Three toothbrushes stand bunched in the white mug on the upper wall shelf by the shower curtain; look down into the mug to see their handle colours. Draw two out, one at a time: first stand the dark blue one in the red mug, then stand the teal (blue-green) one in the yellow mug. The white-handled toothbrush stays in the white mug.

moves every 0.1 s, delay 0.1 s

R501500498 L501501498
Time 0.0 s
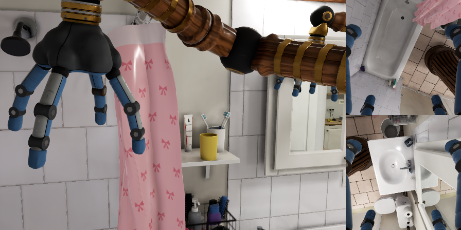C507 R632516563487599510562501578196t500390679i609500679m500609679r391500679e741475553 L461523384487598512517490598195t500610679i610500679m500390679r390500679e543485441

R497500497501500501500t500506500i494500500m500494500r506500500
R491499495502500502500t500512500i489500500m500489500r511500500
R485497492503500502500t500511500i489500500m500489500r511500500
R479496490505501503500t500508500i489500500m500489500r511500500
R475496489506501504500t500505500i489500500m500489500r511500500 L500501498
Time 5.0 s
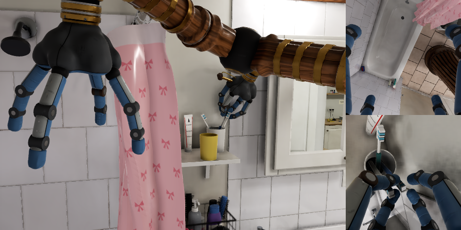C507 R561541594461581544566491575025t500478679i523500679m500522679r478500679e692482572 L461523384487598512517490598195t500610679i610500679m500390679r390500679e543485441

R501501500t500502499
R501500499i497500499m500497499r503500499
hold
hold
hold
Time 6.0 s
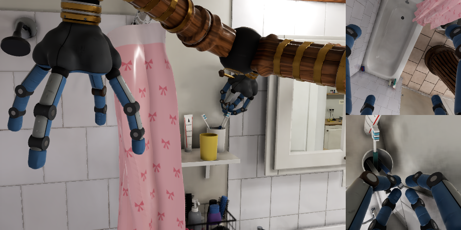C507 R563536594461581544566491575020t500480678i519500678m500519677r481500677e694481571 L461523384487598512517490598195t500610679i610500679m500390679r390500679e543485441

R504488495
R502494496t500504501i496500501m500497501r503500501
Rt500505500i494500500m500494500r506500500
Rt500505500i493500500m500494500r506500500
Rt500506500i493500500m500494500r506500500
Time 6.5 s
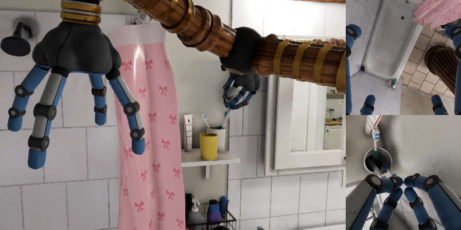C507 R564531593461581544566491575010t500486679i515500680m500515679r485500679e696477570 L461523384487598512517490598195t500610679i610500679m500390679r390500679e543485441

Rt500505500i493500499m500494499r506500499
Rt500500499i500500498m500500499r500500499
Rt500493499i507500498m500506499r494500499
Rt500494497i512500498m500512499r488500499
Rt500488500i512500500m500512500r488500500
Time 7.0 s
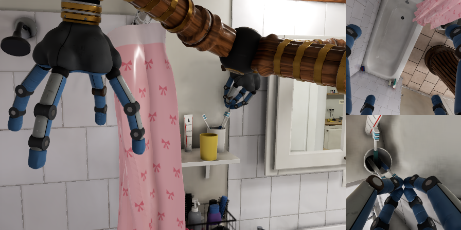C507 R565531593461581544566491575011t500485679i515500679m500515679r485500679e696477570 L461523383487598512517490598195t500610679i610500679m500390679r390500679e543485441

hold
Rm500504500r496500500
hold
hold
hold
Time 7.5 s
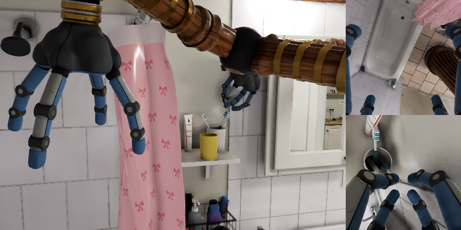C507 R565531593461581544566491575031t500475679i525500679m500525679r475500679e696477570 L461523384487598512517490598195t500610679i610500679m500390679r390500679e543485441

R500504500500500501500
R499509502501500502500
R498513503501499502500
R497516503501499502500
R496517502501500502500
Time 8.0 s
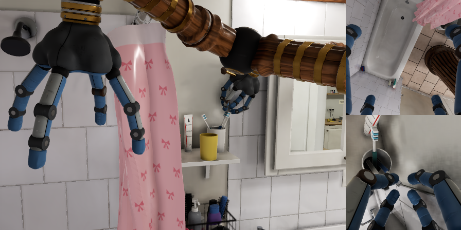C507 R563535595459580544566492575031t500475679i525500679m500525679r475500679e696480571 L461523383487598512517490598195t500610679i610500679m500390679r390500679e543485441

R495514498
R495512496
R496511497
R498506498
hold
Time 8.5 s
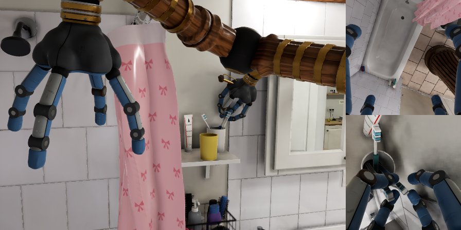C507 R560543595458579545566492575031t500475679i525500679m500525679r475500679e694485572 L461523383487598512517490598195t500610679i610500679m500390679r390500679e543485441

R501500498
Rt500505500i495500500m500496500r504500500
Ri494500500m500495500r505500500
Rt500506500i494500500m500495500r505500500
Rt500506500i494500500m500495500r505500500
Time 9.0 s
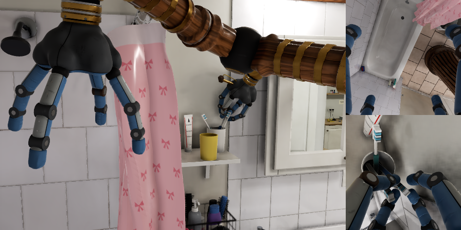C507 R560543595458579545566492575024t500479679i521500679m500522679r478500679e694485572 L461523384487598512517490598195t500610679i610500679m500390679r390500679e543485441

Rt500506500i494500500m500495500r505500500
Rt500506500i494500500m500494500r505500500
Rt500500499i493500499m500499499r506500499
Ri493500499r501500499
Rt500504498i498500498m500496498r503500498
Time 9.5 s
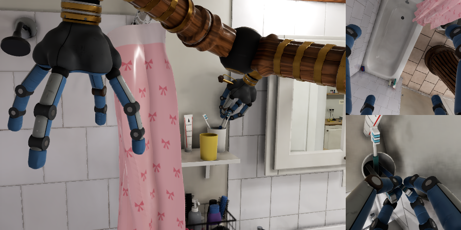C507 R560543595458579545566492575017t500483680i514500680m500519680r483500680e694485572 L461523383487598512517490598195t500610679i610500679m500390679r390500679e543485441

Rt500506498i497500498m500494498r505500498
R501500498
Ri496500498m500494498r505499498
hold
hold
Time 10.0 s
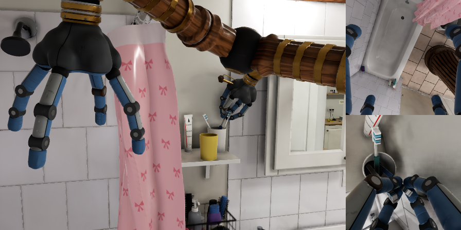C507 R560543595458579545566492575015t500484679i513500680m500518680r484501680e694485572 L461523384487598512517490598195t500610679i610500679m500390679r390500679e543485441

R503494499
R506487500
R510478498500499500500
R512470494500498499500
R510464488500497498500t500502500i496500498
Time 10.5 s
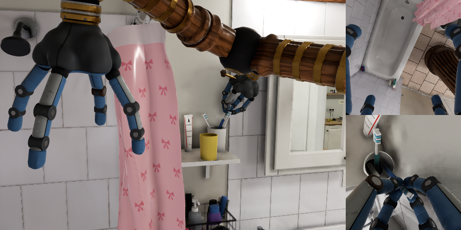C507 R563535595458579544565492576011t500486678i513500679m500517680r485499679e697482571 L461523384487598512517490598195t500610679i610500679m500390679r390500679e543485441

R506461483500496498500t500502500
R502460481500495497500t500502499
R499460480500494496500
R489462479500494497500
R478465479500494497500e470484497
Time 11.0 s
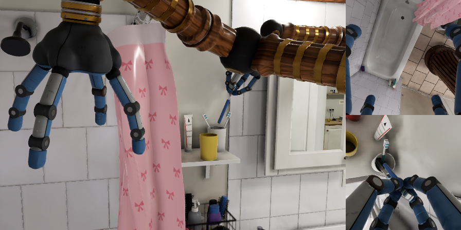C507 R565513586458581541557489581009t500487678i512500679m500516679r485499679e698469567 L461523383487598512517490598195t500610679i610500679m500390679r390500679e543485441

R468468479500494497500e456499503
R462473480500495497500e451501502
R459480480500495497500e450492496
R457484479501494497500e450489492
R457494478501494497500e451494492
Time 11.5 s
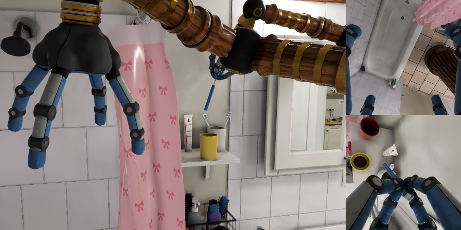C507 R544498575459584536547486587009t500487678i512500679m500516679r485499679e677464567 L461523384487598512517490598195t500610679i610500679m500390679r390500679e543485441

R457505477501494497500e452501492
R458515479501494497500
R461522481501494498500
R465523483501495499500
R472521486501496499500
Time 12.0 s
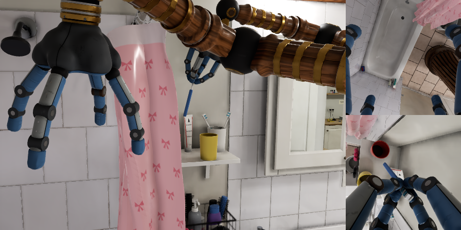C507 R521505564460586532536482592009t500487678i512500679m500516679r485499679e651465562 L461523383487598512517490598195t500610679i610500679m500390679r390500679e543485441

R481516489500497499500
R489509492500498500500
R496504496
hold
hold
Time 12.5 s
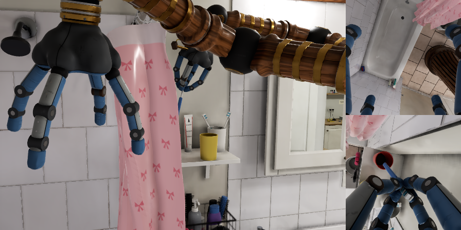C507 R512511560461587531532482593009t500487678i512500679m500516679r485499679e641468559 L461523383487598512517490598195t500610679i610500679m500390679r390500679e543485441

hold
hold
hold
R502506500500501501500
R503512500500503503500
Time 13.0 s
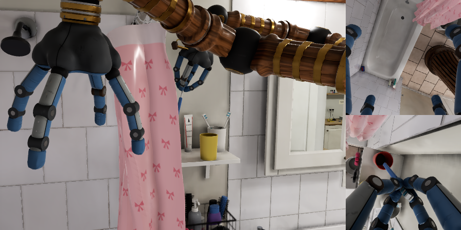C507 R512511560460586531532482593009t500487678i512500679m500516679r485499679e641468559 L461523383487598512517490598195t500610679i610500679m500390679r390500679e543485441

R504521501500505505500
R504529501500505506500
R502533501500504505500
R499535499
R497536498500501501500
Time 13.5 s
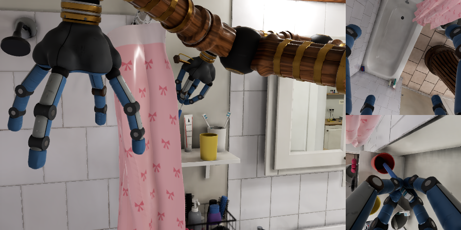C507 R513525561456583534541485590009t500487678i512500679m500516679r485499679e644474563 L461523383487598512517490598195t500610679i610500679m500390679r390500679e543485441

R496535497
R497530498
R499523498t500501500i498500499m500498499r502501499
R500517498i499500500m500499500r501500500
R500511498t500499500i501500500m500501500r499500500
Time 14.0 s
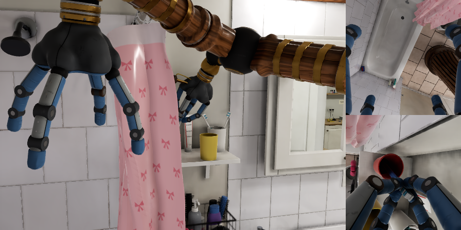C507 R511542561456583534541485590009t500487679i512500679m500516679r485499679e643483564 L461523383487598512517490598195t500610679i610500679m500390679r390500679e543485441

R501506499i501500500m500501500r498500500
Rt500498500i502500500m500502500r498500500
Rt500497500i503500500m500503500r497500500
Rt500494500i508500500m500506500r494500500
Rt500489500i513500500m500510500r489500500
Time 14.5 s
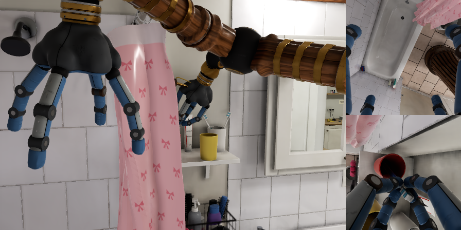C507 R510544561455583534541485590015t500484679i515500679m500518679r483499679e642484565 L461523383487598512517490598195t500610679i610500679m500390679r390500679e543485441

Rt500485500i516500500m500514500r485501500
Rt500488500i513500500
Rt500493500
hold
hold
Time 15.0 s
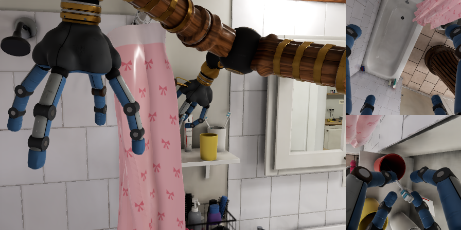C507 R510544561455583534541485590045t500468679i532500679m500533679r468500678e642484565 L461523383487598512517490598195t500610679i610500679m500390679r390500679e543485441

R503496499
R505490499
R508482500
R511475500500501499500t500502500i498500500m500497499r501500500
R515473500501505496500t500504500i495500500m500494499r504500500
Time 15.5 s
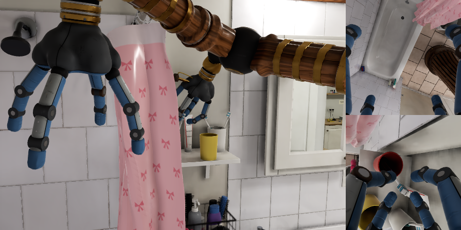C507 R513538561456583534541485590046t500468679i533500679m500533679r467500678e644482565 L461523383487598512517490598195t500610679i610500679m500390679r390500679e543485441

R518476499501509492500t500504500m500494500e491480491
R518480498500511490500t500504500i495500500m500495500r504500500
R517485499500512489500t500503500i496500500r504500500
R516490504501512489500t500501500i497500499m500497499r502500500
R516494510501513489500t500501500i497500499m500497499r503500499
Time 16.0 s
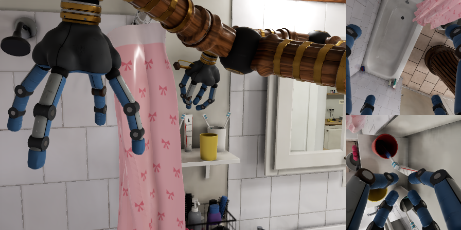C507 R522527562476588541553477581033t500473679i526500679m500526679r472500679e641471561 L461523383487598512517490598195t500610679i610500679m500390679r390500679e543485441

R515500519501513489500t500499500i499500500m500499500r500499500
R514505526501512490500t500501499i497500499m500498499r502500499
R512507527501510491500t500502499i498500499
R509508525501508492500
R507507518501506495500t500501500r501500500
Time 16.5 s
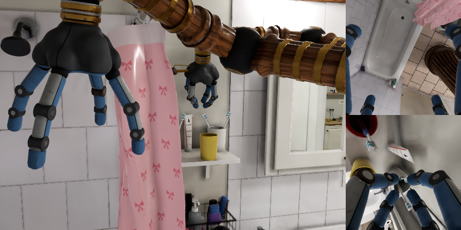C507 R530528574502590544564465568029t500475678i523500678m500524678r474500678e634468556 L461523383487598512517490598195t500610679i610500679m500390679r390500679e543485441

R505504510501504497500
R504501504501502498500
hold
hold
hold
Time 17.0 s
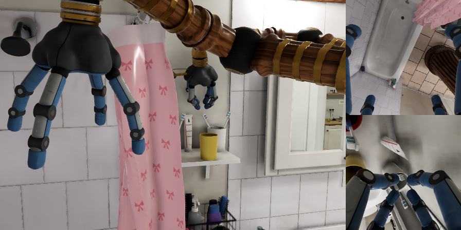C507 R532529579508589545566462564029t500475678i523500677m500523678r475500678e631469555 L461523383487598512517490598195t500610679i610500679m500390679r390500679e543485441

hold
hold
hold
R501500500
hold
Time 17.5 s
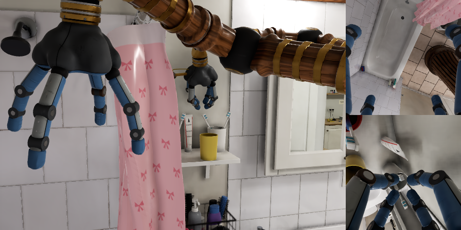C507 R532529579508589545566461564029t500475678i523500677m500523678r475500678e631469555 L461523383487598512517490598195t500610679i610500679m500390679r390500679e543485441

hold
hold
R502506501500501500500
R502512504500503499500
R503520508499504498500
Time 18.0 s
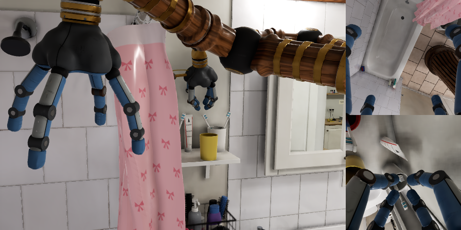C507 R532531580509589545567461564029t500475678i523500677m500523678r475500678e631470555 L461523383487598512517490598195t500610679i610500679m500390679r390500679e543485441

R503525510499504497500
R506524508
R509519504
R510515501500501500500
R508511500
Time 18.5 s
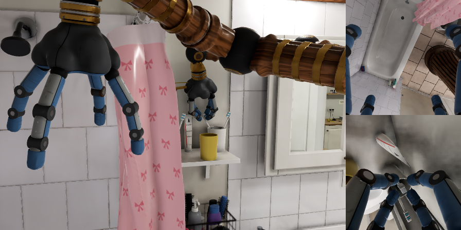C507 R535543585514589543568460561029t500475678i523500677m500523678r475500678e629476556 L461523384488598512517490598195t500610679i610500679m500390679r390500679e543485441

R505505500
hold
hold
Rt500500501i501500501m500501501r500500501
Rt500503501i498500501m500498501r503500501
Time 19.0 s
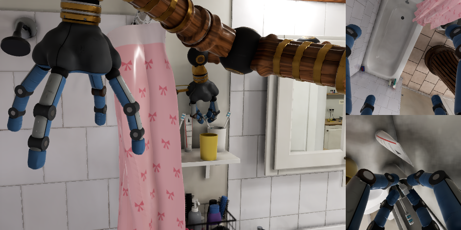C507 R536545585514589543569460560029t500475678i523500677m500523678r475500678e631477557 L461523383487598512517490598195t500610679i610500679m500390679r390500679e543485441

hold
Rt500505500i496500500m500496500r505500500
Rt500505500i496500500m500496500r505500500
Rt500505500i496500500m500496500r505500500
Rt500505500i496500500m500496500r505500500
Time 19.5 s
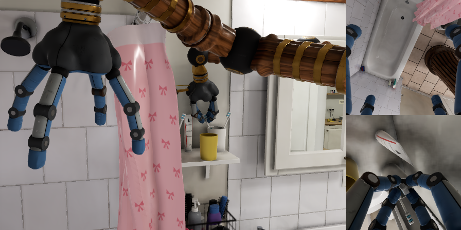C507 R536545585514589543569460560019t500481679i519500679m500520679r480500679e631477557 L461523383487598512517490598195t500610679i610500679m500390679r390500679e543485441

Rt500505500i495500500m500495500r505500500
Rt500505500i495500500m500499500r506500500
Rt500500499i495500500m500500499r501500499
Rt500503498i497500498m500495497r505500497
R501501499
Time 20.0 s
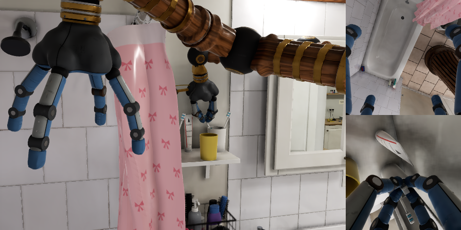C507 R536545585514589543569460560015t500484679i515500680m500519679r483500680e631477557 L461523383487598512517490598195t500610679i610500679m500390679r390500679e543485441

Rr504500498
Rm499496499
hold
hold
R498496498
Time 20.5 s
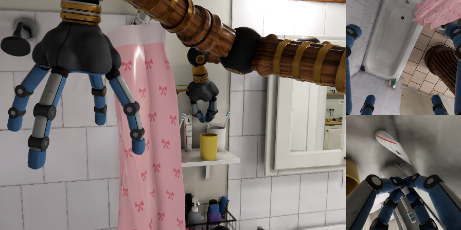C507 R536545585514589543569460560013t500485679i516500679m501518679r484501679e631477557 L461523383487598512517490598195t500610679i610500679m500390679r390500679e543485441

R496489497
R495479495500499501500
R496471494500499503500
R503465493499499505500
R511462493498499506500e519485505
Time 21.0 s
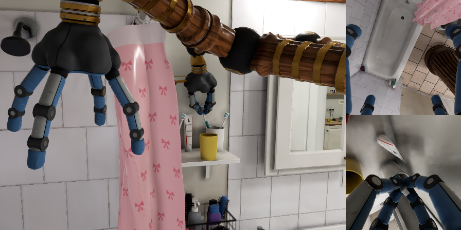C507 R533534583511590543569462561013t500485679i515500678m500518680r485500679e630473556 L461523383487598512517490598195t500610679i610500679m500390679r390500679e543485441

R516461494498499507500m499495498r503499499
R517461493498499508500
R517465484497498509500
R516471473497497511500
R514481463496497512500
